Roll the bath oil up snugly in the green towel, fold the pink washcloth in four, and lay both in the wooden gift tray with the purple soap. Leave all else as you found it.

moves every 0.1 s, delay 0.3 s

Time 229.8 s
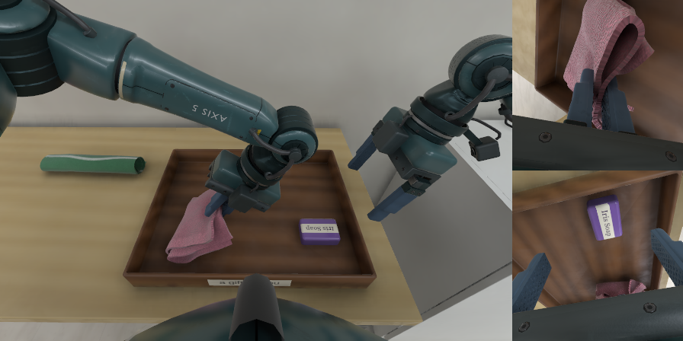C545 R546577316467594500500500400102e624543274 L480591314443582500582557499010e444515308 E500545

R546474509500500485500 L526517500
R543476509500500486500e502481495 L522515500501500500530
R528485505500500491500 L515509500
L508501500
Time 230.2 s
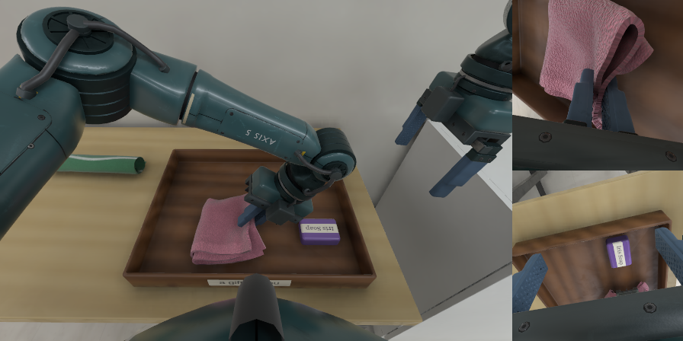C545 R568564320490599500499500400110e625538273 L496601313443582500582557499010e458523308 E500545

R501500500 L503498500
L502497500
L503497500
L505494500
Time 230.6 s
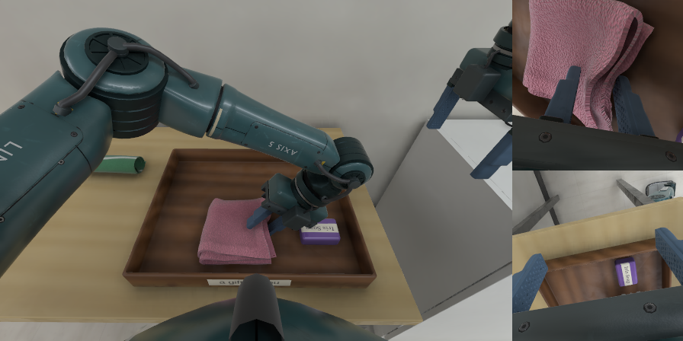C545 R578559322500600500499500400110e625532271 L502603313443582501582557500039e465527307 E500545

L513480500
L521465500500500499500
L518457500500500491500
L507457500500499483540
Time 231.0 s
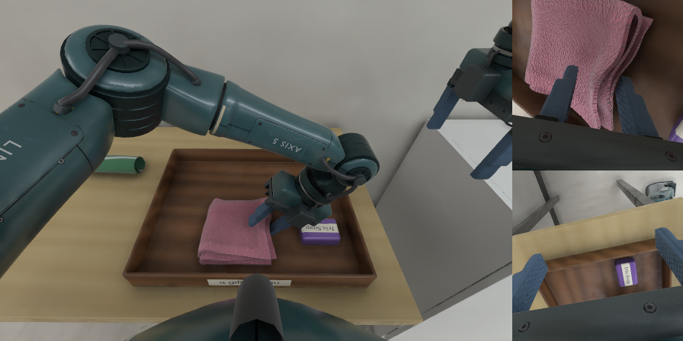C545 R578559322500600500499500400110e625532271 L504601313443582501582557500040e466526307 E500545

L493462503500497478540
L482470506501495478540
L470483511502490484500
L461495515502485491500
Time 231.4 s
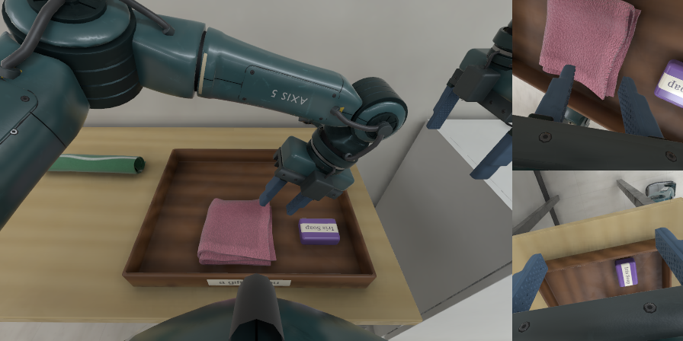C545 R578559322500600500499500400110e625532271 L509583313457590501590543500050e462517306 E500545

L455502519502482496500
L453505520502482498500
L453505520502482498500
L453505520502481498500
